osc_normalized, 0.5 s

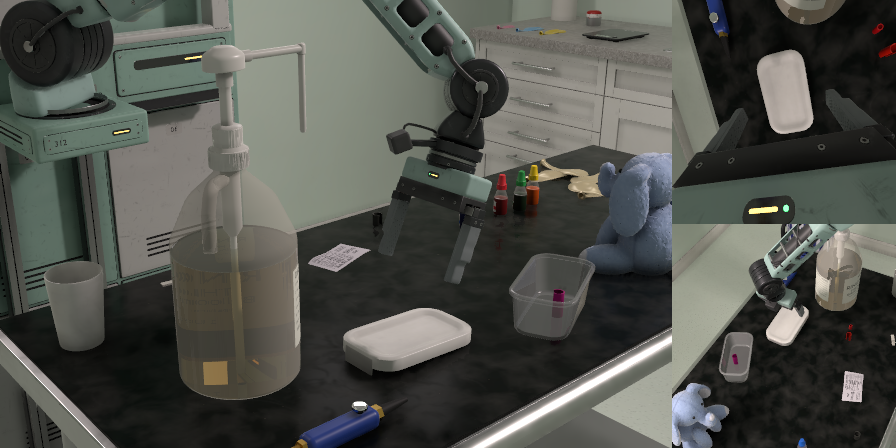R 718 120 1018, 1 -41 -91, -100 0 0, 110. Camera 1455 -608 1458, -73 59 -35, 63 78 -1

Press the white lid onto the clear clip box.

[0.010, -0.101, -0.477, 0.000, 0.000, 0.000, -1.00]
